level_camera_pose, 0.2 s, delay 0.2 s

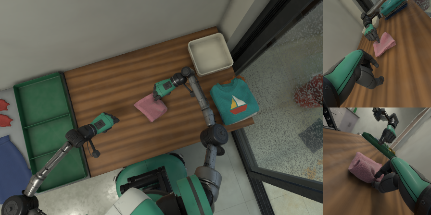R -21 1140 239, -39 89 -23, -78 -46 -42, 2, tips 15 33 125, 16 55 126, 7 45 63, -10 43 56, -22 42 51. L -235 1073 96, 13 99 10, -76 17 -62, 18, tips 15 -24 124, 15 -70 125, 7 -43 74, -10 -41 66, -22 -39 60. Base. Camera 1164, 0 99 17, 100 0 0
R495785310461589477422454458002t500500500i500500500m500500500r500500500l500500500 L441768274513599510424517438018t500500500i500500500m500500500r500500500l500500500 B500500500

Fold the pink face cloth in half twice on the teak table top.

R495785310461589477422454458000t501515495i503484495l501499501 L441769274513599510424516438017t500499500i500501500r500500499
